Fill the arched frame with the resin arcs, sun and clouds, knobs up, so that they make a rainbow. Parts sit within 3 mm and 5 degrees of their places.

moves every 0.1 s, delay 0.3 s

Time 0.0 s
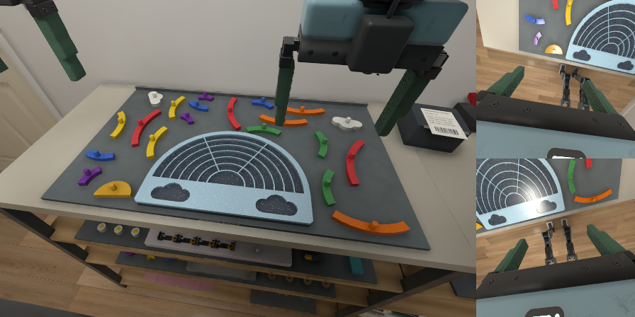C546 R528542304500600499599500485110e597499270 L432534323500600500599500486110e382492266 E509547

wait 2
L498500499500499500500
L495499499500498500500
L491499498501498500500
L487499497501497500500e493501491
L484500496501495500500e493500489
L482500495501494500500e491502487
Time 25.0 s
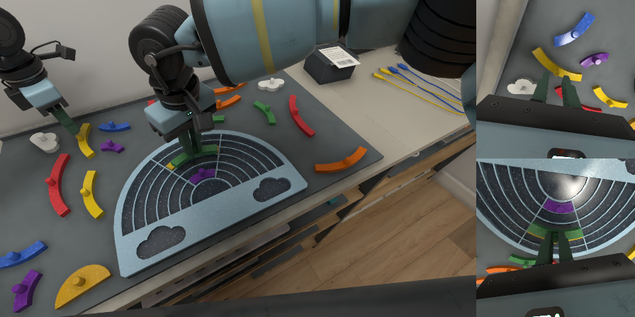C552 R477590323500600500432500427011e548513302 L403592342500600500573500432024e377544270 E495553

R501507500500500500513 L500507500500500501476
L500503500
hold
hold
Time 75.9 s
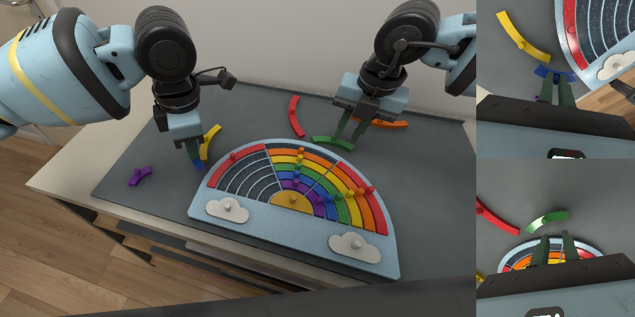C552 R563590336499600500589500454024e621529285 L480588321500600500521500402011e408544291 E495553

R544500532500506500500 L545500484500542499500e537499506
R536499527500505500500 L538500486501535500500e533497504
R525500519501504499500 L527501490500525500500
R515500512501502499500 L516500494500515500500
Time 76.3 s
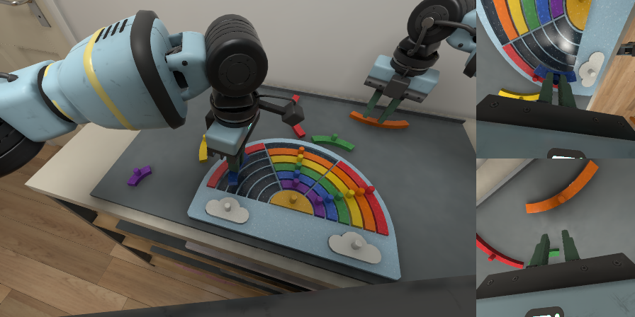C552 R584589351500600500583500444024e622530284 L502587313500600500455500411011e425543296 E495553

R507500506 L507499498500507499500
hold
L500500500500500500500
hold
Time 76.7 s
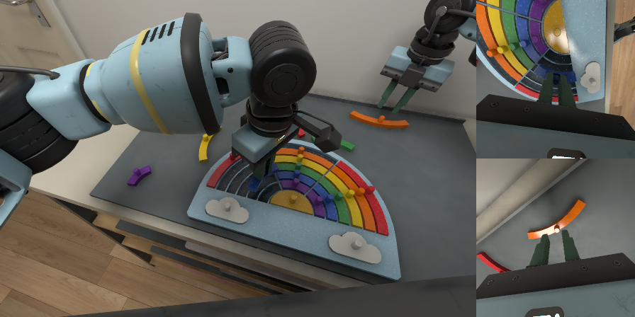C552 R594589359500600500580500441024e620531286 L512587309500600500428500430011e436542297 E495553

R500501500 L500501500
R500509498 L499508500
R500518497 L499516499
R500520498 L500518500
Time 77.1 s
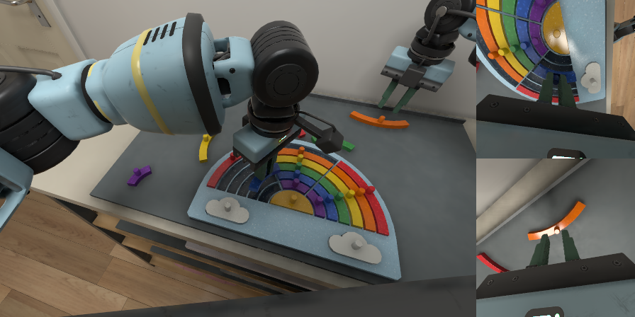C552 R594589359500600500580500441024e620531286 L512587309500600500428500431011e437543297 E495553

R500517499 L500516500
R500512500 L500511500
R500508500500501500476 L500507500500501500513
L500503500
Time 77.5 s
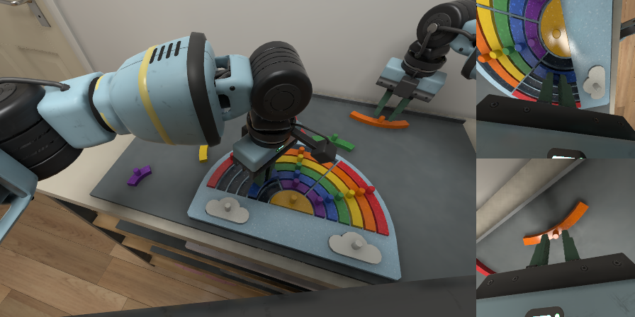C552 R594596358500600500580500441024e621534285 L512593309500600500428500431011e436546297 E495553

R500501500500500500500 L500501500500500500500
R500500500
R500499500 L500498500
R500490500 L500490500
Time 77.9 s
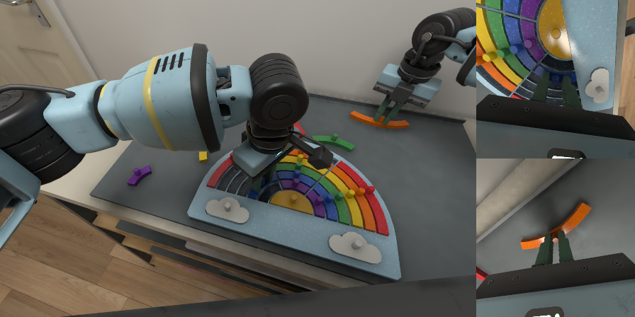C552 R594599358500600500580500440011e621535286 L512596309500600500427500431024e436548296 E495553

R499481499 L499482500
R493476497500504500500e500486498 L495483500
R486478494500510500500 L489490501500499500500
R471482490500518500500 L480495502500498500500
R458489484499526500500 L470498503500497500500
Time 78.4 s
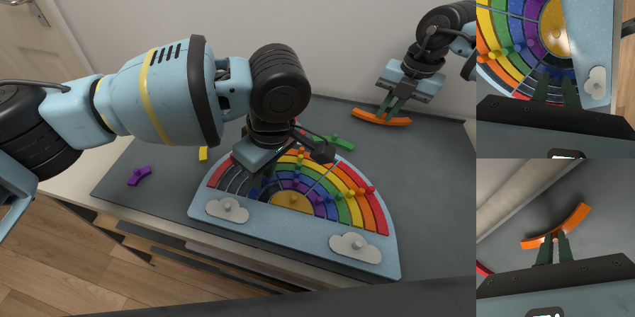C552 R594594358500600500580500440011e621532285 L512591309500600500428500431024e436545297 E495553

R450494480500532500500 L464500504500497500500e465500495
R446498479500535501500 L461501505500497500500e463499493
R443500478500537501500 L459500505500497500500e462500491
R442500477499538501500 L459500505500497501500e464500490
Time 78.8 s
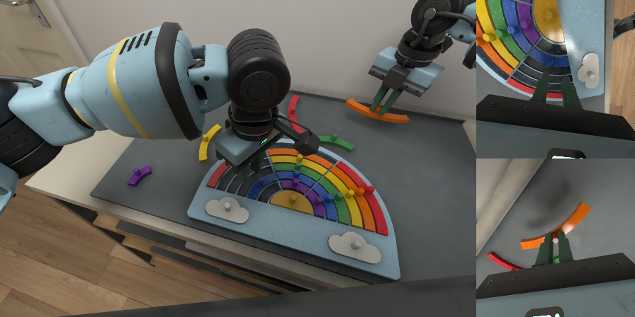C552 R582588353500600500562500422011e620529286 L504589310500600500429500429024e428545296 E495553

R441500477500538501500 L458500504500497501500e464500488
R441500477500538501500 L458500504500497500500e463500485
R441500476500539501500 L458500505500497500500
R440500476499540501500 L457500505500497500500
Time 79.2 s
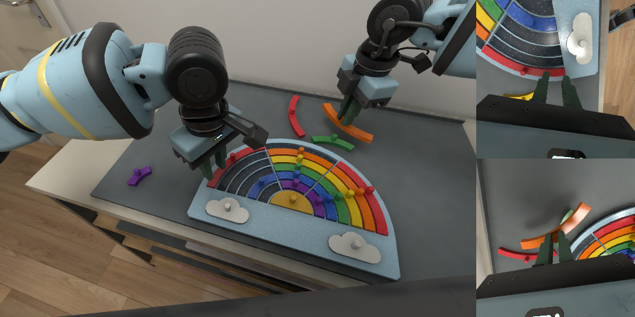C552 R558587344500600500513500401011e614526290 L487590312500600500433500426024e413545292 E495553

R439501476499541501500e460490517 L456500505499496500500
R438500476500541500500e453487516 L456500505500496500500
R443499477500537500500e455491513 L459500504500497501500
R449499480500533501500e460492509 L464500504500497501500
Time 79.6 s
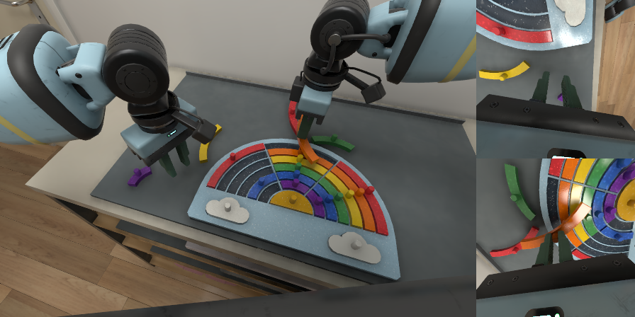C552 R533587333500600500457500410011e601524298 L468590314500600500436500423024e397545285 E495553

R462500485500526501500 L473500503
R475500491500518500500 L483499502500499500500
R487501495500510500500 L491500501
hold
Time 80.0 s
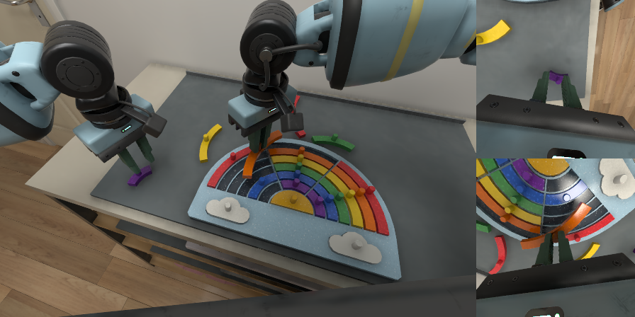C552 R508587323500600500416500445011e582519303 L450590316500600500440500420024e385545277 E495553

hold
hold
hold
R500508499 L501510501
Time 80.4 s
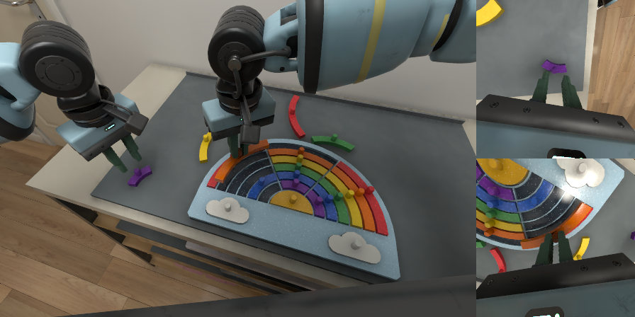C552 R501587321501600501408501461011e575518304 L445590316500600500441500419024e382545274 E495553

R501517499499500500500 L502519501
R501519499 L502521501
R500515500 L501517501
R500510500 L500513500
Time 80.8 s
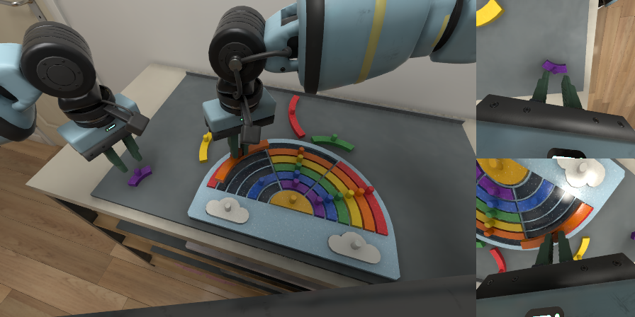C552 R501589321500600501408501461011e575519305 L445591317500600500441500419024e382546274 E495553

R500507500501500500513 L500508500500500500476
L500503500
L500501500
hold
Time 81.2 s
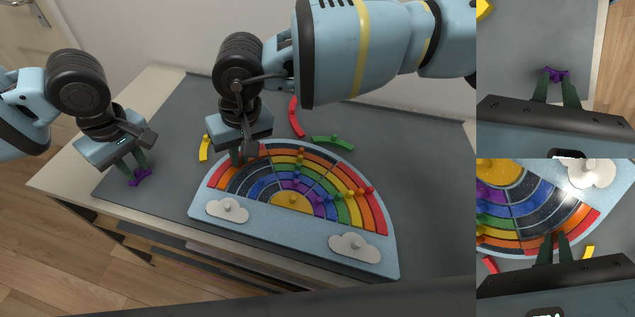C552 R501596321500600500408500461011e575523305 L446599317500600500441500419024e382550274 E495553

R500498500 L500499500
R500490500 L500491500
R500482501 L501481500
R503484504500497501500 L507476498
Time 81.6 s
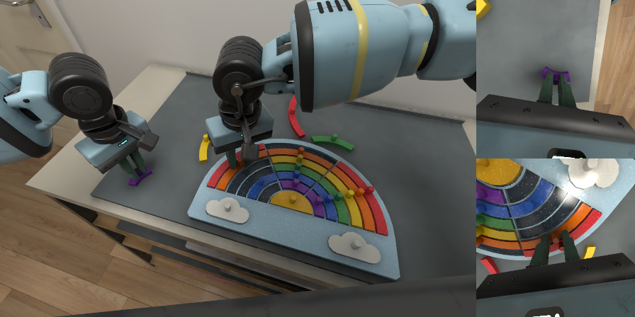C552 R501596320500600501408500461024e575523305 L446600317500600500441500419011e382550274 E495553

R508490510500493500500 L515478497500501500500e508487509
R516496520499487500500 L530483495500502500500
R523498529500481500500 L543488493500503500500
R530500537500475500500 L555494492500504500500
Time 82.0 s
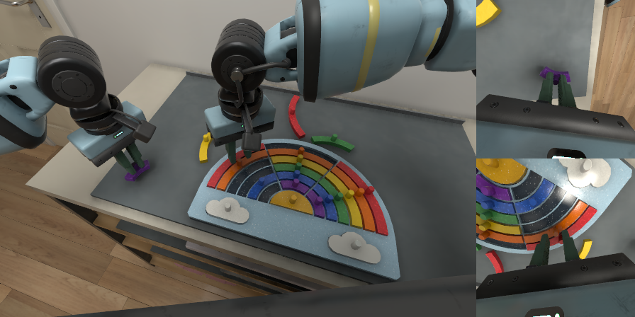C552 R502591321500600501409500459024e576520305 L447593317500600500441500419011e383547275 E495553

R533500542500472500500 L562498490500505500500
R534500544500471500500e512507499 L565500489500505500500e551498527
R534500543501471500500e508506499 L564501490500504499500e554497523
R533500543501470500500e504507500 L564500490500504499500e556497519
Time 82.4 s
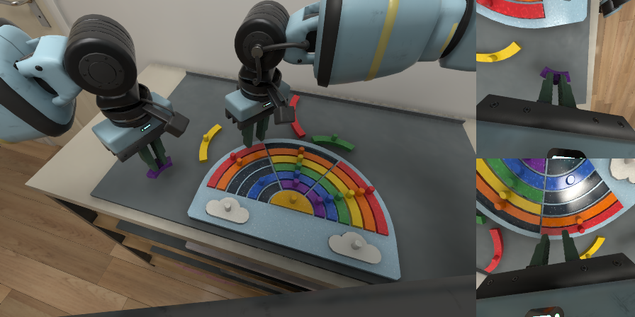C552 R511589333500600500423500436024e582523304 L464587314500600500438500422011e394544284 E495553

R533500543501471499500 L564500489500505499500
R531501539501473499500 L558500490500505500500
R526500533501477500500 L549500492500504500500
R518499524500483500500 L535500494
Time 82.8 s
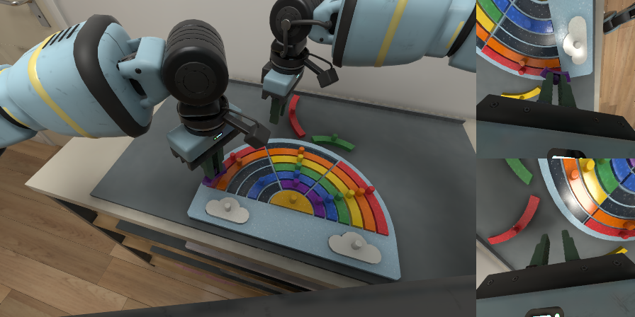C552 R525589352499600500457499410024e586526304 L492587309500600500432500426011e418543294 E495553

R510500514500490500500 L521500496500501499500
R503500506501495500500 L509500499
R501500502
hold
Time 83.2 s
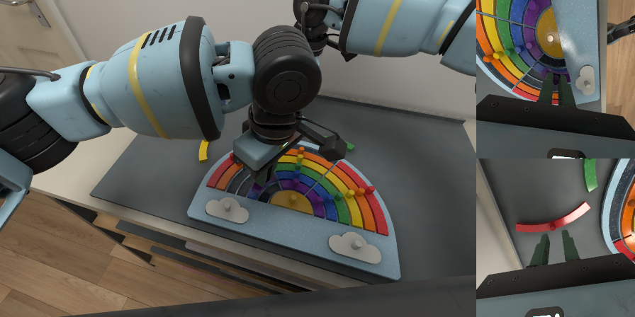C552 R537589367499600499490499400024e583530305 L515587306499600500428499430011e439543297 E495553

hold
R500509498 L500509499
R500519495500500499500 L500517498
R500522496 L500519499
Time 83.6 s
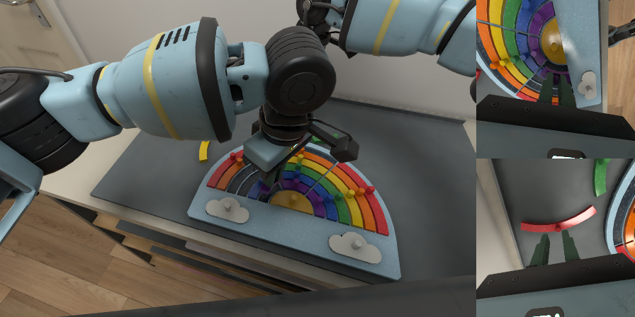C552 R538589368499600500493500400024e584530305 L516587306500600500428500431011e440543297 E495553

R499518499 L500516500
R500512500 L500512500
R500508500500500500476 L500507500501500500513
hold
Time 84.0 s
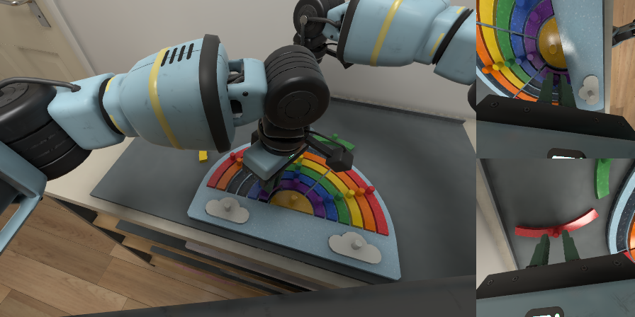C552 R538595366500600500493500400024e584532305 L516593305500600500428500431011e440546297 E495553

hold
hold
hold
hold
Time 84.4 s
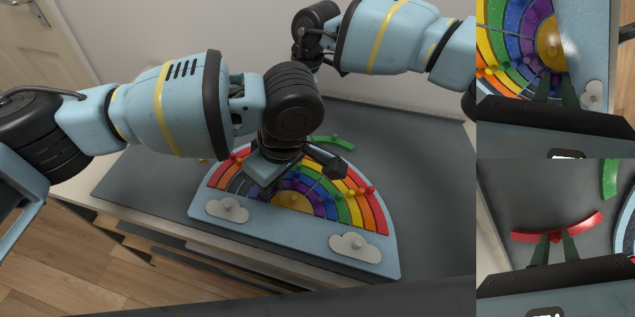C552 R538599366500600500493500400024e584534305 L516596305500600501428500431024e440548296 E495553

hold
hold
R500498500 L500498500
R500490500 L500490500e502490501
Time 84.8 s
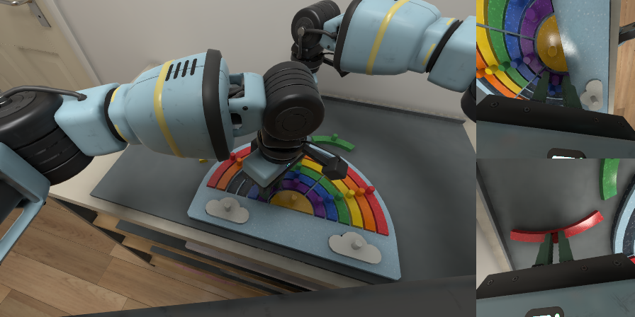C552 R538599366500600500493500400011e584534305 L516596305500600501428500431024e440548296 E495553

R500481499500501500500 L500483501
R500477496500505500500 L497483504
R500478493500511500500 L492489508499499500500
R500482486500522500500 L485495516499498500500
R500488480499532501500 L478499523500497500500
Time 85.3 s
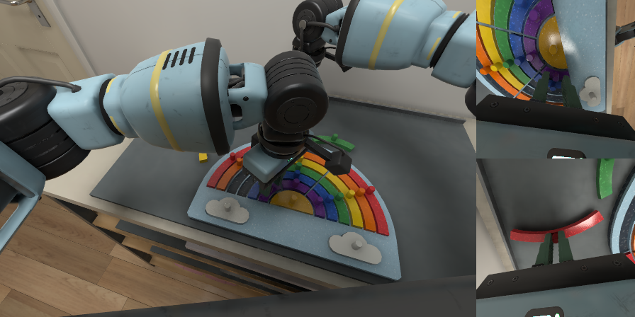C552 R538594366500600500491500400011e585531305 L516591305500600501428500431024e439544297 E495553

R500494475499540501500e518488493 L472500529501496500500
R499498472500545500500 L469500533500495500500
R499500470500548500500 L468500535500495500500
R500501470499548500500 L468500535500495500500
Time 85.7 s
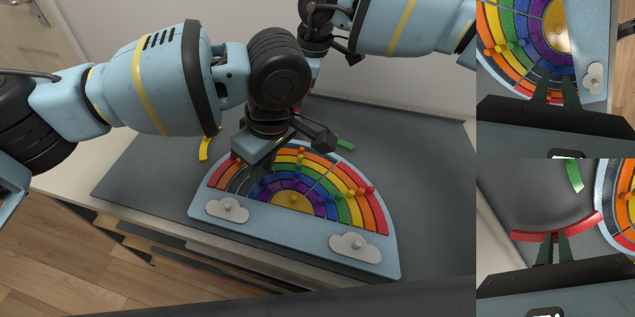C552 R538587361500600500463500407011e589527303 L510589312500600500430500429024e435543297 E495553

R500500470499549501500 L468499535500495500500
R500499471499548501500e514490491 L468500534500495500500
R500500473499543500500e511490492 L470500531501496500500
R499500477500537500500e507491494 L475500526501497500500
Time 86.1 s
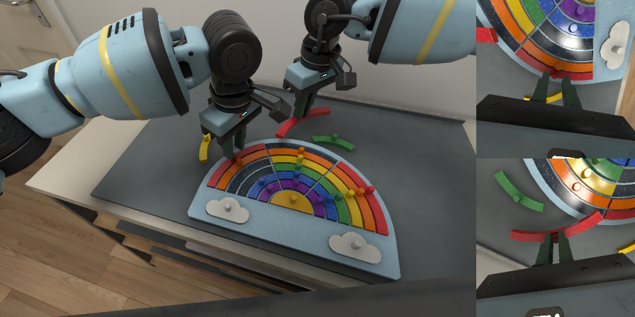C552 R538587348500600500412500452011e597524299 L496590326500600500435500424024e426544296 E495553

R500500484500527500500 L483500519500497501500
R500499491500516500500 L490500512500498501500
R501500496499508500500 L496500505
R500500499
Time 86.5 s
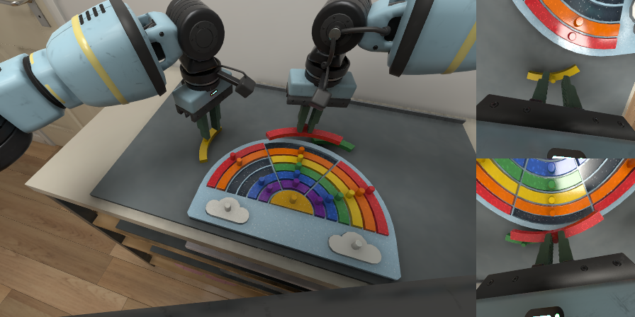C552 R537587336500600500401500514011e603520296 L483589339500600500440500420024e421543295 E495553

hold
L500500500
R500502500 L500502500
R500509499 L499510499
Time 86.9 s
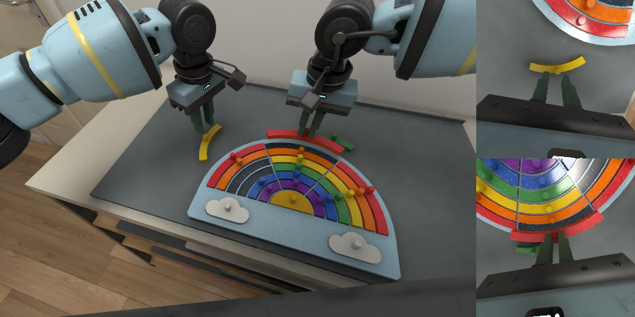C552 R537587334500600500405500530011e603519295 L481589343500600500442500419024e421543295 E495553

R499517498 L498518497
R499519499 L499520497e497508499
R499516500 L500517499e498505499
R500511500 L500512500
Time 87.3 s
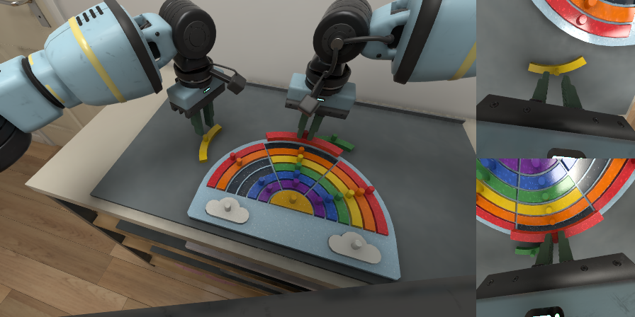C552 R537589334500600500404500530011e603520296 L480592342499600500442500419024e420544295 E495553

R500507500500500500513 L500508500500500499476
R500504500
hold
R500500500
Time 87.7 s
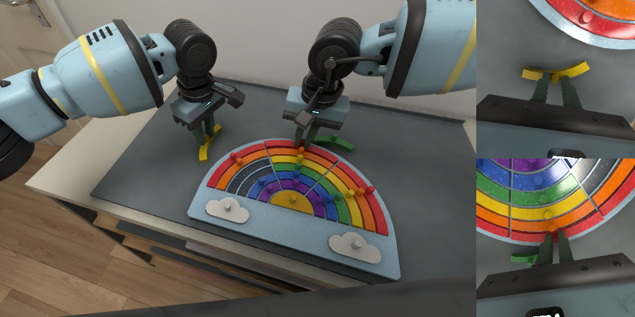C552 R537596334500600500404500529013e603523297 L480599342500600500442500419023e420547294 E495553

R500498500 L500498500
R500490500 L500490500
R500482500 L500481500
R503483501 L504477496500502500500
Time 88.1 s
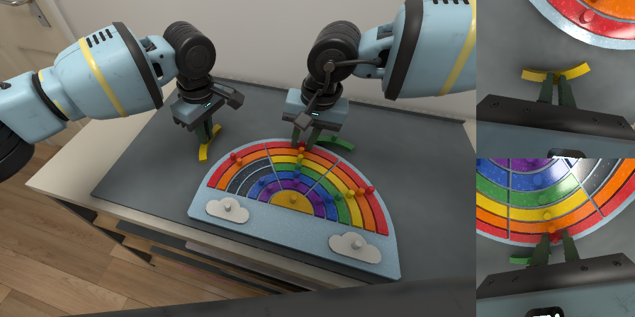C552 R537596334500600500404500529024e603523297 L480599342500600500442500419011e419547294 E495553

R508489503 L509478490500506501500
R516494506 L518483482500512501500
R523498509 L525488475500516500500
R529500511 L532494468500520500500
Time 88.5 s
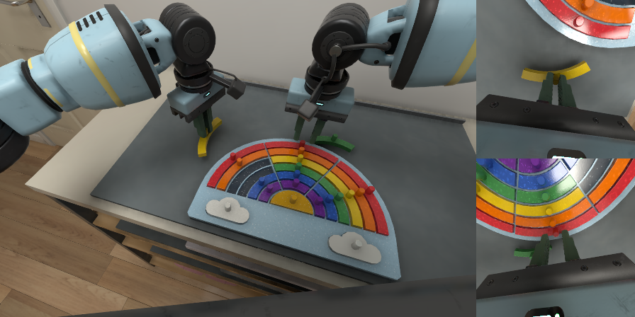C552 R539590334500600500404500529024e604521295 L482590340500600500438500421011e420543295 E495553

R531501512 L535498465500523500500e516497503
R530500512 L533501466500522500500
R526500510 L528500471500518500500
R518500507 L521500479499513500500
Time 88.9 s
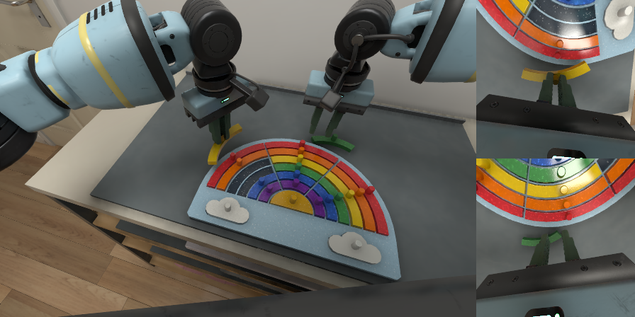C552 R550589339500600500404500529024e611522292 L495587327500600501418500442011e425542296 E495553

R511500504 L513500488499508500500
R505500502 L505500495500504500500
R501500501 L501500498
hold
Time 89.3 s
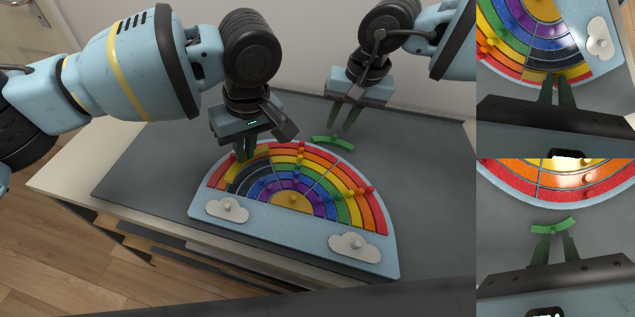C552 R558589342500600500404500529024e614523290 L504587318500600500409500459011e430542296 E495553

hold
R500510499e501500499 L500509500
R500519498 L500517499
R500521499 L500519500500499499500
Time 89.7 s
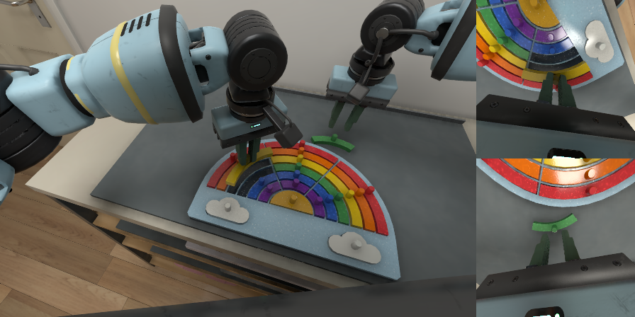C552 R559589342500600500404500529024e614524289 L505587317500600500408500462011e431542296 E495553

R500517500 L500515500
R500512500 L500511500500500500500
R500507500501500500476 L500507500500500500513
R500504500
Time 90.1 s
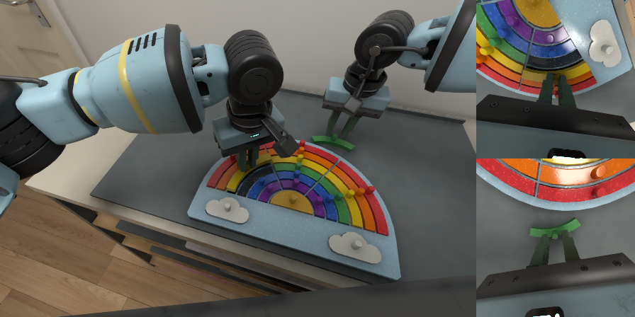C552 R559596342500600500404500529024e614525290 L505593317500600500408500461011e431545296 E495553

hold
L500500500
R500499500 L500498500
R500491500 L500490500
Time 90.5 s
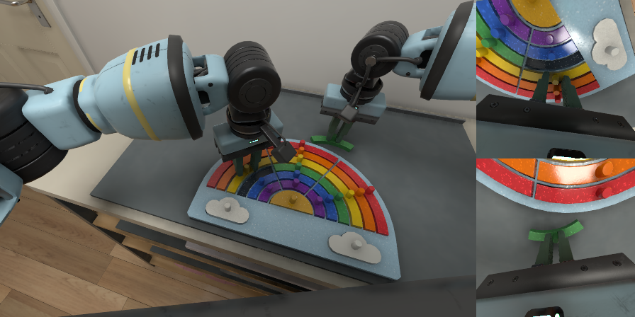C552 R559599342500600500404500529011e614527290 L505596317500600500408500461024e430547296 E495553

R499481499 L499481500
R494476496500497500500 L494477502
R486477492500492500500 L487478505e489485499
R473483484499483500500 L474479510
R460488478500476500500e485490508 L462481514
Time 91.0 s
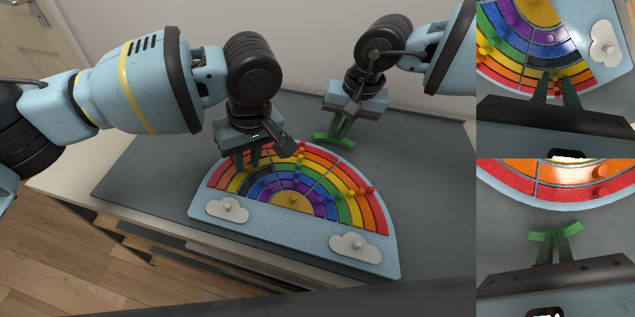C552 R559595342500600500404500529011e615525290 L505592317500600500408501461024e430545296 E495553

R450494471500470500500e478490512 L452484518
R444498468500467500500 L447487520500501500500
R442500466500465500500 L445492521
R443500467500465500500 L445498521
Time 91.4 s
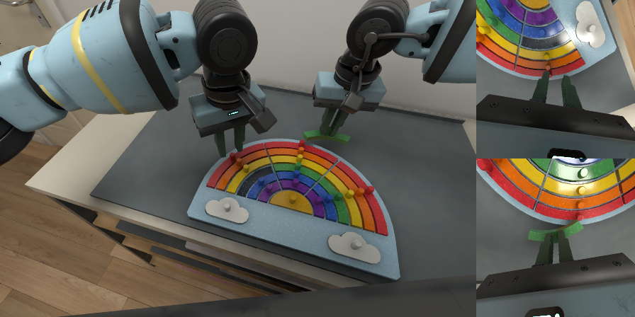C552 R548588335500600500400500507011e611521291 L494583321500600500408501461024e422540295 E495553

R448500470500468500500 L450500520e470498487
R455500474500473500500 L458501516
R469500482499481500500 L471500511
R481500489499489500500e484497504 L482500507
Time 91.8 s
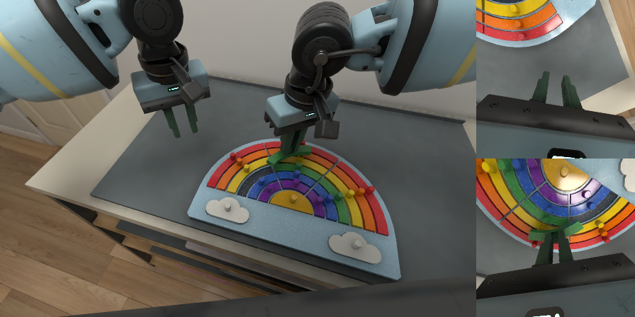C552 R524587321500600501410500456011e597519299 L471579330501600500408501461024e406539290 E495553

R492500495500495501500 L492500504
hold
hold
R500500500
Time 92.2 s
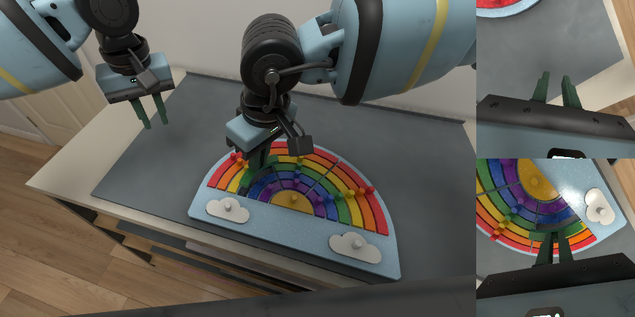C552 R509587313500600500427500432011e585518302 L457579335501600500408501461024e399539286 E495553

R500502500
R500509500
R501516500
R501518500500499500500
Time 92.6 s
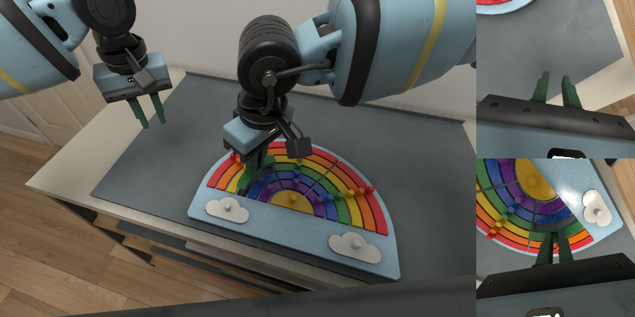C552 R509587312500600500428500431011e585518302 L456579335500600500408501461024e398539286 E495553

R501516500
R500511500
R500507500500500500513
hold
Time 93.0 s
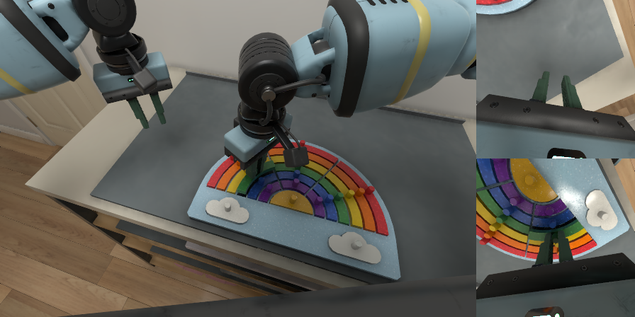C552 R509593312500600500428500430011e584521303 L456579335500600500408500461024e398539286 E495553

hold
hold
R500498500
R500490500
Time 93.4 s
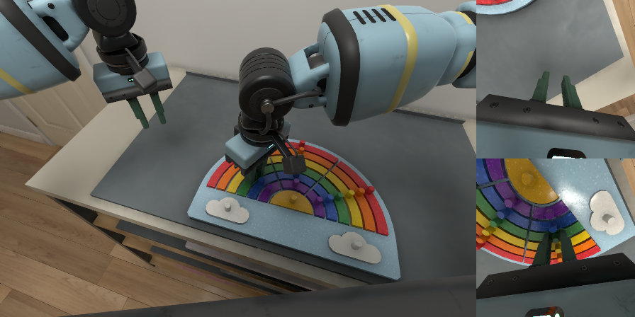C552 R509596312500600500429500430024e584523304 L456579335500600500408500461024e398539286 E495553

R501482500
R506477498
R514477496
R528479494
